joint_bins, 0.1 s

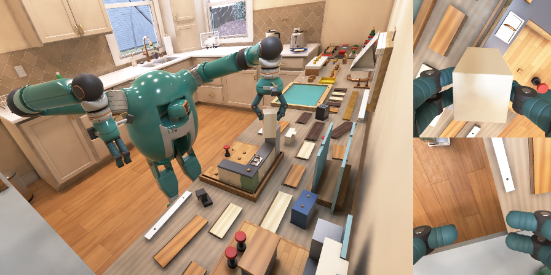R joints 123 93 -95 104 -65 96 -146, 403 -362 278, 0 1 -100, 100 2 0, 43, tips 0 -31 130, 12 29 131, -12 29 131. L joints 110 41 -71 54 -81 105 -97, 578 145 277, 0 0 -100, -71 -70 0, 41, tips 0 29 145, 12 -29 147, -12 -29 146. Torso joints 478. Base. Camera 1015 -454 639, -71 49 -51, 63 76 -13

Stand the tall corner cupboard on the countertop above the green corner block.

128 128 128 128 128 128 128 87 128 128 128 128 128 128 128 128 128 128 128 128 129 128 128 129 52 128 128 128 128 128 128 128 128 128 128 123 141 117
